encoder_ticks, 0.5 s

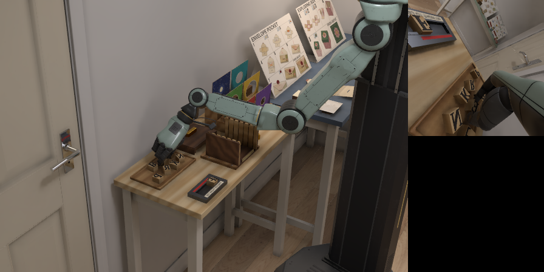R joints 61 27 72 33 -71 -88, 487 -534 29, 11 -39 -91, 97 26 0, 14, tips 19 33 149, 20 79 151, 8 52 87, -13 49 77. Torso joints 658. Base. Camera 1650 863 1181, -60 -62 -50, -72 70 1
2747,2356,2871,2420,1243,1051,14,19,33,149,20,79,151,8,52,87,-13,49,77,658,0,0,2048

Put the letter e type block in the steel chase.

2746,2360,2905,2413,1212,1072,0,20,44,147,21,70,149,8,53,79,-13,49,71,658,0,0,2048
